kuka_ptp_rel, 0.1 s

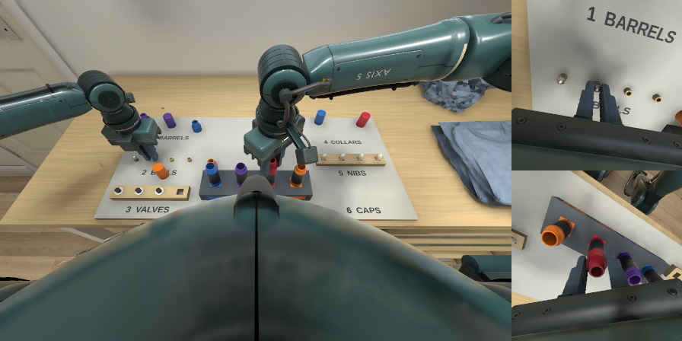R joints 96 23 -99 117 -88 82 51, 345 -33 119, 0 0 -100, -68 74 0, 29. L joints 75 62 -89 106 79 -80 45, 434 298 36, 1 0 -100, 1 -100 0, 10. Torso joints 367. Base. Head 0 57. Camera 99 0 481, 54 0 -84, 0 -100 0

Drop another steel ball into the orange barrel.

R: PTP_REL {A1 -0.01, A2 0.00, A3 0.01, A4 0.01, A5 0.00, A6 -0.01, A7 -0.13}
R: GRIP(45.5)
L: GRIP(0.2)
